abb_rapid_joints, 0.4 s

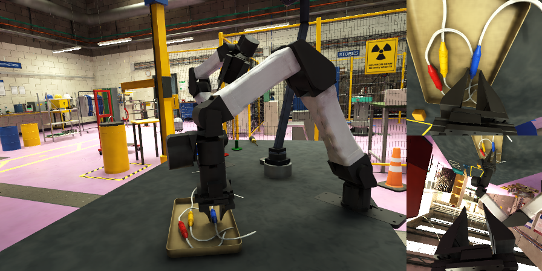R joints 92 -26 98 60 143 6, 185 -71 1171, 78 48 -40, -62 63 -46, 36. L joints 21 28 92 61 92 79, 395 132 870, -1 4 -100, -85 52 3, 23. Camera 717 576 1159, -55 -82 -16, -82 57 -6
T_ROB_R: MoveAbsJ [92.2,-26.1,98.3,59.7,143.0,5.6], vmax, fine, tool0;
T_ROB_R: g_MoveTo 35.9;
T_ROB_L: MoveAbsJ [20.9,28.3,92.0,61.0,91.8,79.2], vmax, fine, tool0;
T_ROB_L: g_MoveTo 22.7;

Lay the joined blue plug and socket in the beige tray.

T_ROB_R: g_MoveTo 35.6;
T_ROB_L: MoveAbsJ [18.9,21.8,81.9,74.9,91.8,77.0], vmax, fine, tool0;
